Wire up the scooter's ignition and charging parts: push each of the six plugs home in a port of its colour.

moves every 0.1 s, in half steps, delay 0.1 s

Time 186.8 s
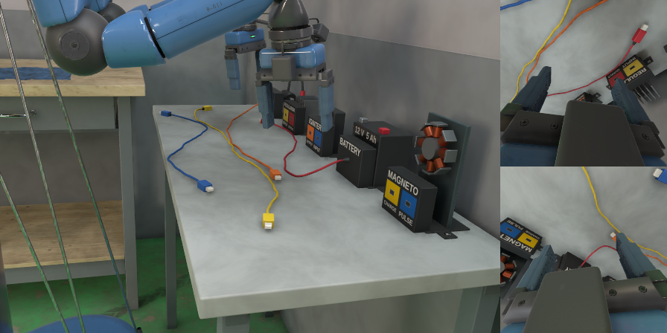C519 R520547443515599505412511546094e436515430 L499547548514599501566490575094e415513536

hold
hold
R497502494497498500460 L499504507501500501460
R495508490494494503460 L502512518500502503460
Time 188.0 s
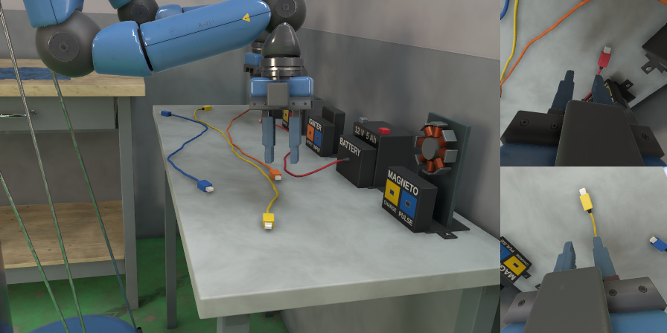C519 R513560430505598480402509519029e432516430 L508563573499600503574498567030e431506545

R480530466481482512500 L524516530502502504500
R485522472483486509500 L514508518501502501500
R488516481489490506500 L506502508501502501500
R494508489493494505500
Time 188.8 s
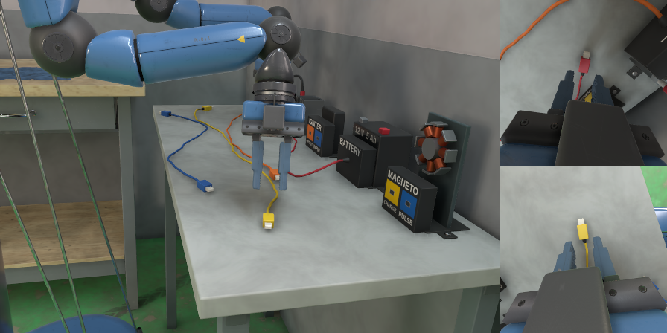C519 R508567421499594465400500504029e430516430 L513567579496600505576500565030e440500550

L500498500
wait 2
R500504497 L500504500
R500512494 L500514500
R498524490 L499526501
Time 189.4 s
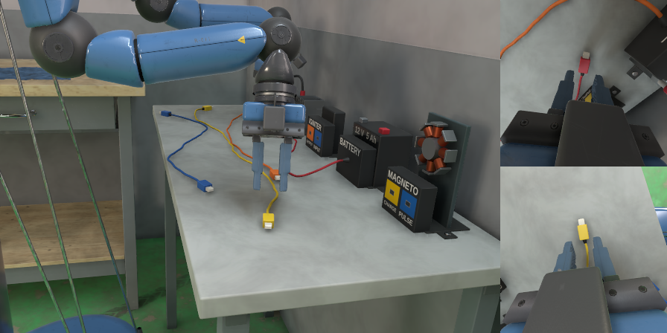C519 R508568421499594465400500504029e430516430 L513568579496600505576500565030e441500550

R498534487 L497536503
R499538486 L497540503
R499536486 L497536503
R498526490 L499528501
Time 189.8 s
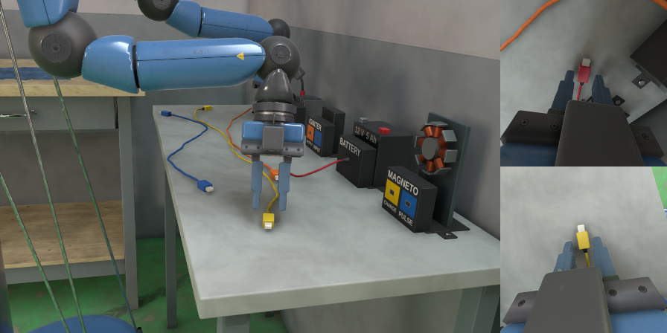C519 R508575418499594465400500504029e430516430 L513576580496600504576500565030e442499551

R500514494 L499516501
R500506497 L500506500
hold
hold
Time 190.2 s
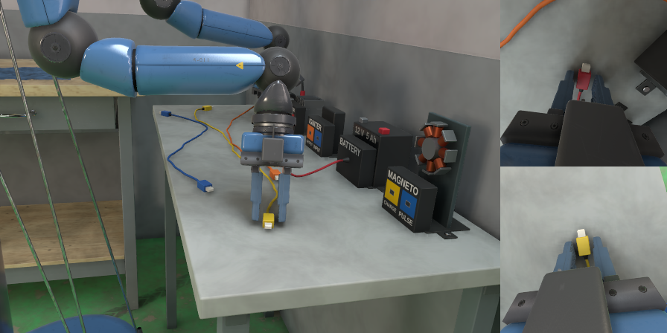C519 R508578417499594465400500504029e430516429 L513579580496600505576500565030e443498551

R500500500500500500470 L499500499500500500470
hold
hold
hold
hold
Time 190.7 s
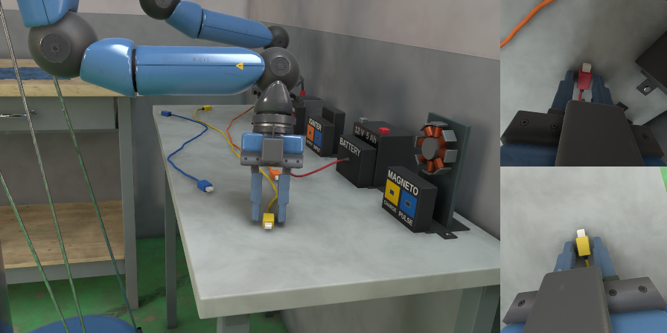C519 R508578417499594465400500504027e430516429 L512579580496600505576500565030e443498551

hold
R499498499 L500496500
R499488499 L499488501
R500476500500498500500 L496476499
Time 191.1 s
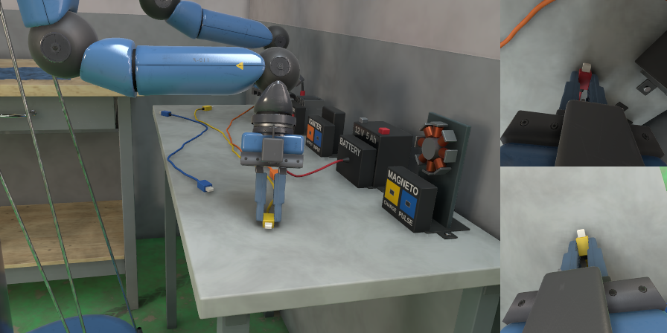C519 R508578417499594465400500504016e430516429 L513579580496600505576500565016e443498551

R503456503501494501500 L484456496
R507442504503488503500 L474442493500504500500
R516454506506478503500 L476452491500518500500
R522478509507470504500 L484474491499532501500
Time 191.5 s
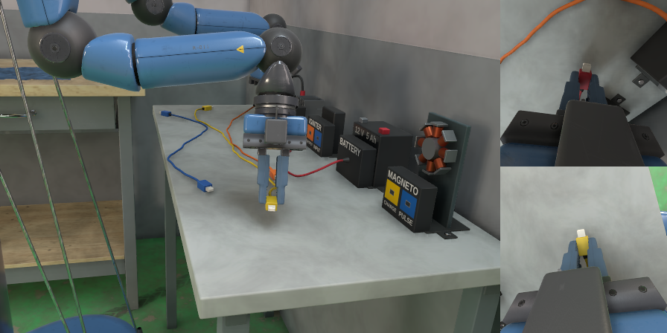C519 R509570418500594466400499498016e430516429 L510570579497600505577500564016e437502549

R526492510507466504500 L493490493497536500500
R530496511507464504500 L500498494497538500500
R529498513507464504500 L503500494499538501500
R526496513506464503500 L503500494500538500500
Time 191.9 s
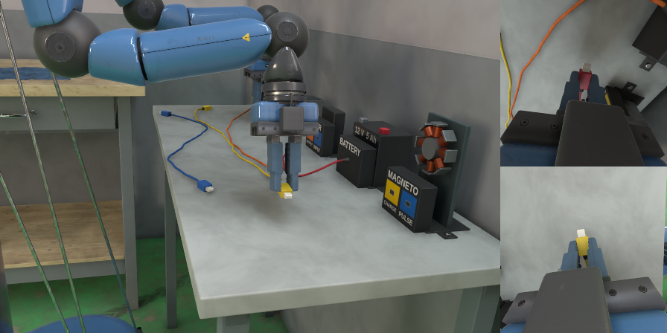C519 R515566420505596472404497473016e432516429 L507567577498600504591500542016e434505548

R525496512507464501500 L500498494499536499500
R526496510506464500500 L500498494499536499500
R526496510506464500500 L501498496500538500500
R526498510506466500500 L503500494500538500500
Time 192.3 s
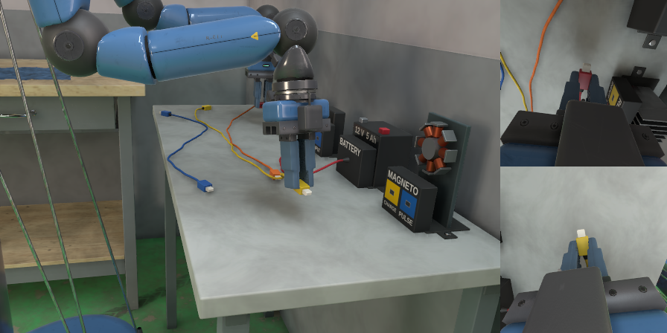C519 R521566423510597478415497448016e435515429 L508567576499600504599500515016e433505547

R527498512504466498500 L501500493499536499500
R526496513504464498500 L501500493499536499500
R525496512503464497500 L500500494500538500500
R525496512501464499500 L500500494500538500500
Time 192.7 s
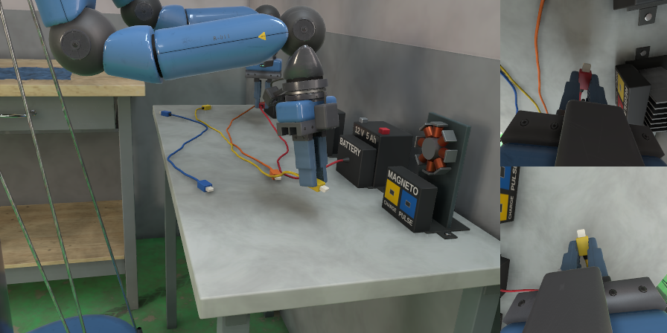C519 R527565425516598485432500426016e438515429 L508567575501600503599500486016e432505547

R526498510500464497500 L500500494500536500500
R526500510501464496500 L503498494500536500500
R526502510501464496500 L503498494500538500500
R527502512501464496500 L503498494499538499500
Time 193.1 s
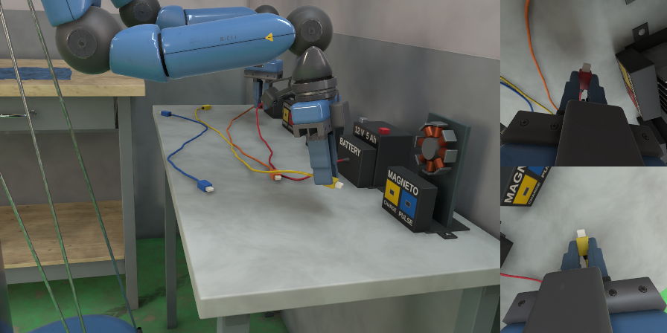C519 R532565428521597491456502410016e440514429 L509567574502600503591500458016e432506546

R526504510500464494500 L501500493499536499500
R526504510501464493500 L500500494501536499500
R526504510500464492500 L500498494501538499500
R525504512498464493500 L501498496501538499500
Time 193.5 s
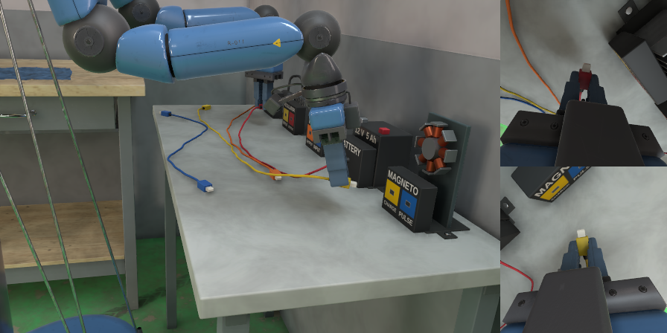C519 R538566430526596499482503402016e443513429 L509567572503600502575499434016e431506546

R526504513498466493500 L501500496500536500500
R525504512497466492500 L501500493500536500500
R523502510497470492500 L501500493501536499500
R519502506498474493500 L500500494501536499500
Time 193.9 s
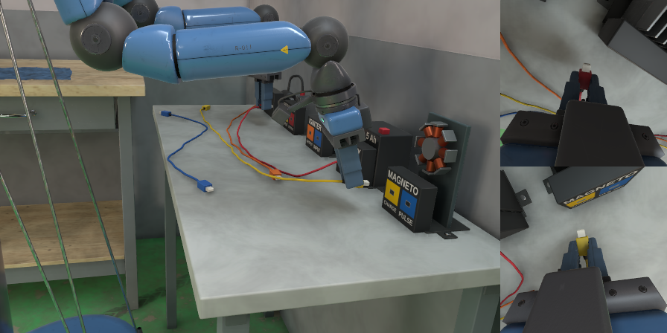C519 R544567433532595505510502400016e445513429 L510567571505600502553499415016e431506545

R512502505500482494500 L500500494501532499500
R506502503500490497500 L501498496501526499500
R503500500499496499500 L500498497500518500500
R501498501 L500500500500512500500
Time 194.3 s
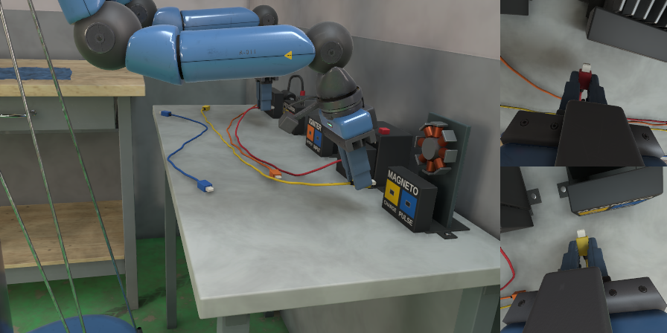C519 R547568435534594509524501403016e447512428 L510567570506600502530500405016e430507545

L500500500
L500500500500502500500
hold
hold
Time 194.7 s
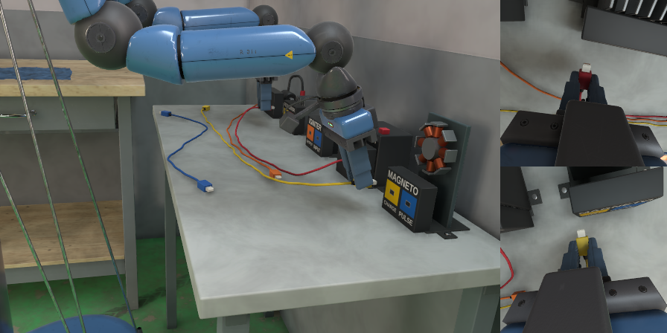C519 R547568435534593509524500403016e447512428 L510567570506600501525500403016e430507545

L504500493
R501500499 L511504483
R505502494 L520510467
R509506487 L529516453
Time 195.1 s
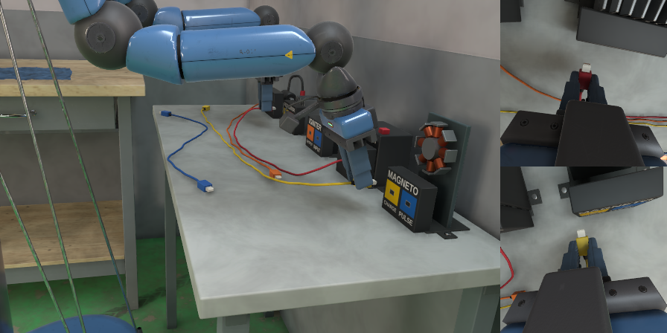C519 R547568435534593509524500403016e447512428 L511567568506600501525500403016e431507544

R516512479 L532516450
R522514476 L531514455
R520508484 L526508472500500500500
R517502494 L521502489
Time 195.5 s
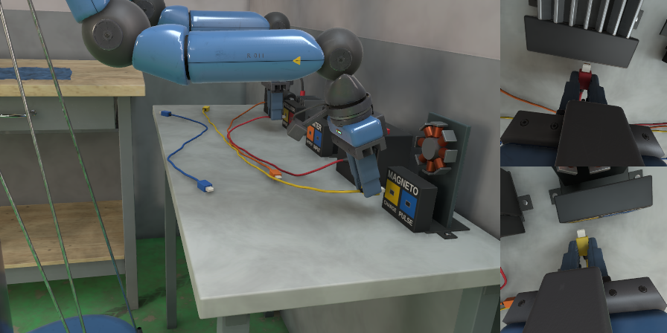C519 R551570431534594509524500403016e451511427 L518571558506600501525500403016e436504542

R514500502 L517500499
R519498506 L517500505
R523498507 L523500507
R537498510 L534500507
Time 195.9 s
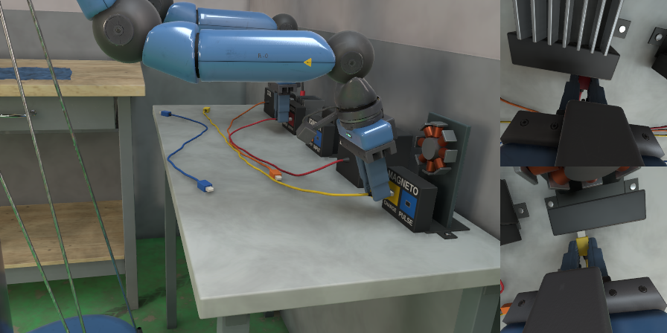C519 R554571430533594508524500403016e456508427 L521571557505600501525500403016e443500542

R549498512501498496500 L544500508
R559500513 L549500509
R563500514 L553500510
R567500515 L556500510
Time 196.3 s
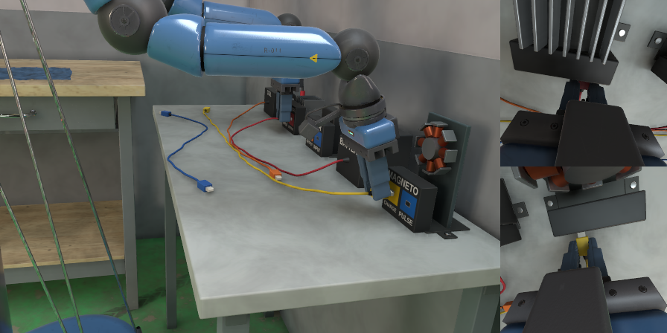C519 R554570430530595508524500403016e459506427 L523571557503600501525500403016e447496543

R519516503500500503500 L519514503500500503500 B500500500
hold
R519516503500500500500
R520506505500500497500
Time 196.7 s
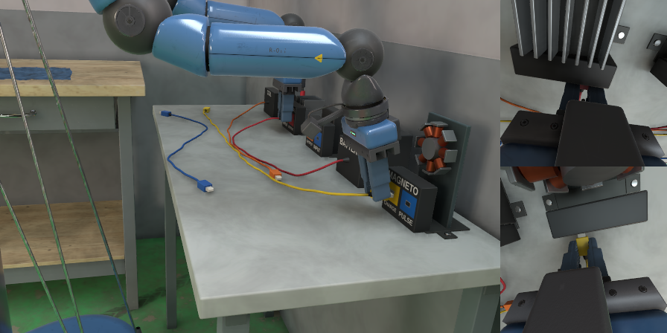C519 R554572430527596507524501403016e460506427 L523571558501600501524500403016e447496543

hold
hold
R520506505501500496500 L519516503501500496500
R517504505501500493500 L519518503500500492500
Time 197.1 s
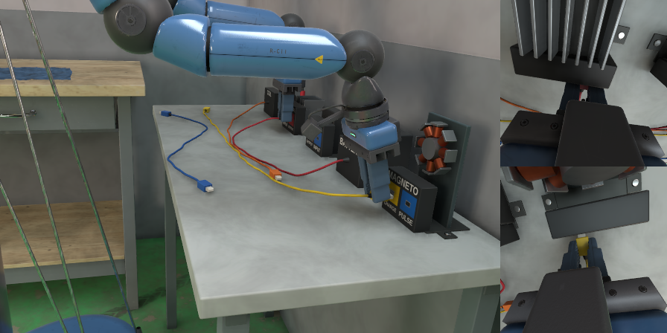C519 R554572430527596507524501403016e460506427 L523571558501600501525500403016e448496543

R513502504500500492500 L517518502500500492500
R509500505501500490500 L513516501
R503496508501500490500
R499492513501498493500 L510516501
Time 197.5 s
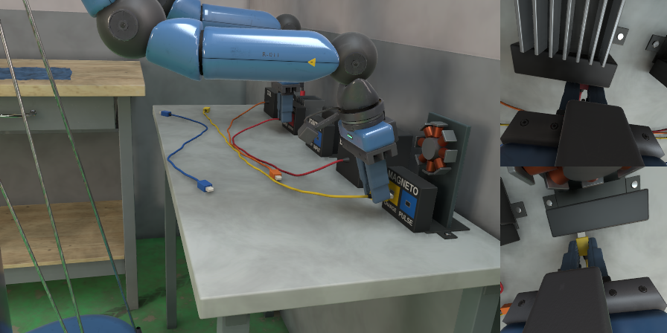C519 R554572430532594508524500403016e456508427 L523571558506600501525500403016e444498542

R496492513501498496500
R496496513
R502500510
R506502505
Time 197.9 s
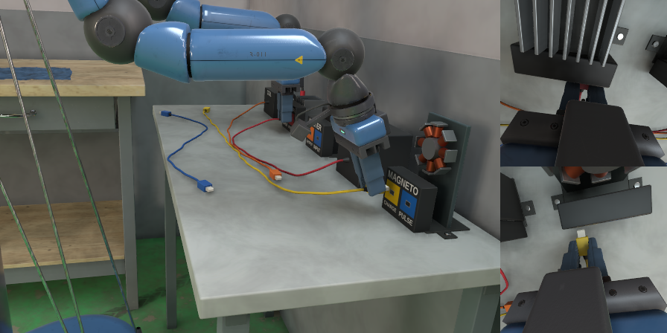C519 R552569432536593509524500403016e452510428 L524572558506600502525500403016e444499542

R506504503
hold
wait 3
R509506502
R511508502
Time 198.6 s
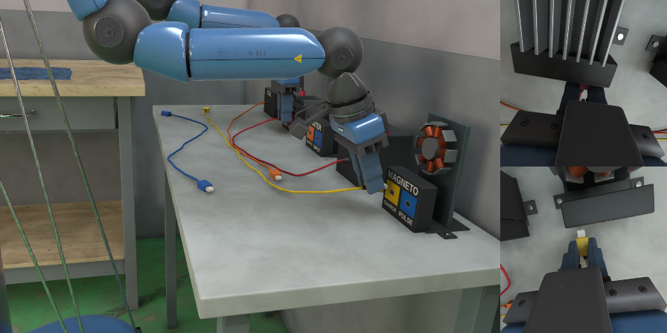C519 R552569433536593509524500403016e452510428 L524572558506600502525500403016e444499542

hold
hold
hold
R503506497500500503500 L506512500499500501500
R501506493499500504500 L501508499499500504500
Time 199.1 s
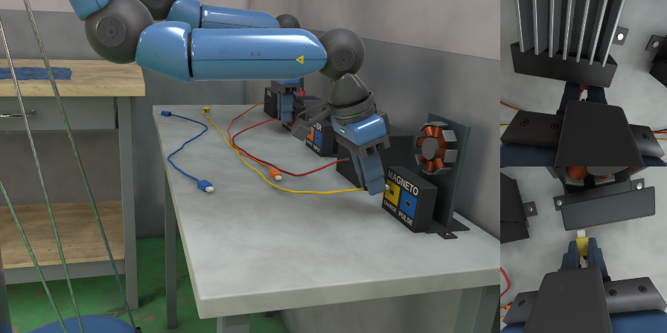C519 R552569433536593509524500403016e452510428 L524572558506600502525500403016e444499542

R502506489499500504500 L497504497
R504504487 L494502497
R502502491 L493502496497500503500
R500500494 L490502496
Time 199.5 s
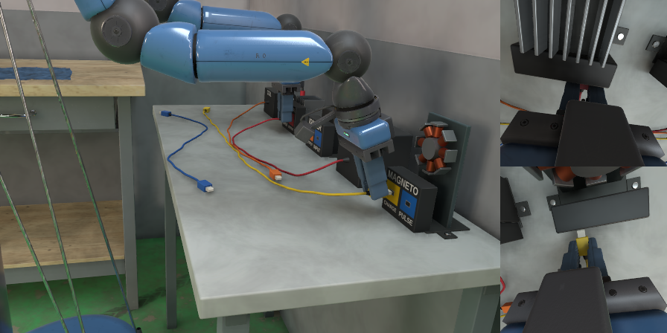C519 R553571431534594508524500403016e453510427 L524571558505600501525500403016e443500542

hold
hold
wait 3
R493498499
R490496499
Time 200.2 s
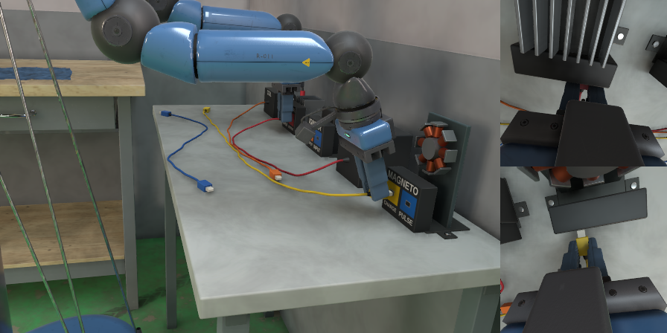C519 R553571430534594508524500403016e453509427 L524571558505600501525500403016e443499542

R491494498
hold
hold
R501500501
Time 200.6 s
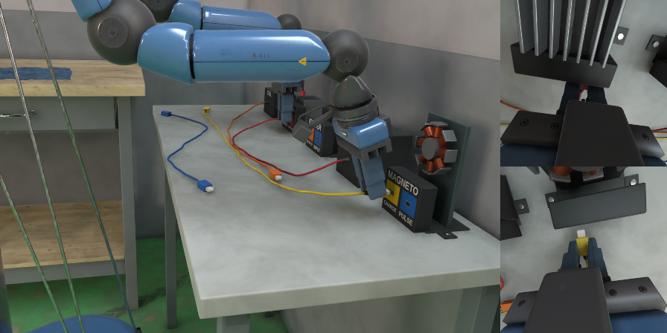C519 R552570430534594508524500403016e452510427 L523571558505600501525500403016e443499542

R504502501
R507500501501500499500
R509498502 L490502496500500503514
R509498502
